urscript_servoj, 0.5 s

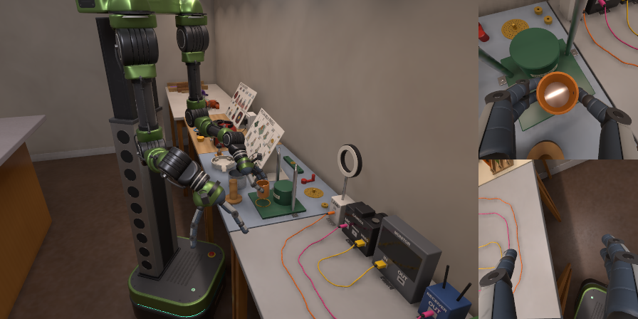R joints 46 -4 116 40 -69 101, 461 -519 200, 36 -36 -86, -89 -42 -19, 126, tips 0 -75 146, 12 74 147, -12 74 147. L joints -39 -7 101 13 -41 111, 488 -54 101, 64 4 -77, 5 -100 -1, 48, tips 0 32 145, 12 -32 146, -12 -33 147. Torso joints 724. Base. Camera 702 -1132 745, -26 87 -43, 96 28 0
servoj([0.8048, -0.0765, 2.0222, 0.6993, -1.2102, 1.7554]) # right
rq_move(0) # right
set_thumb([0.000, -0.075, 0.146]) # right
set_index([0.012, 0.074, 0.147]) # right
set_middle([-0.012, 0.074, 0.147]) # right
servoj([-0.6831, -0.1262, 1.7585, 0.2275, -0.7125, 1.9371]) # left
rq_move(159) # left
set_thumb([0.000, 0.032, 0.145]) # left
set_index([0.012, -0.032, 0.146]) # left
set_middle([-0.012, -0.033, 0.147]) # left
set_torso([0.724])
set_base([0.000, 0.000, 0.0000])

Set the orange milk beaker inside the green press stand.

servoj([-0.6848, -0.1203, 1.7069, 0.2460, -0.6665, 1.9174]) # left
rq_move(189) # left
set_thumb([0.000, 0.016, 0.141]) # left
set_index([0.012, -0.018, 0.144]) # left
set_middle([-0.012, -0.019, 0.144]) # left
set_base([0.000, 0.000, -0.0001])
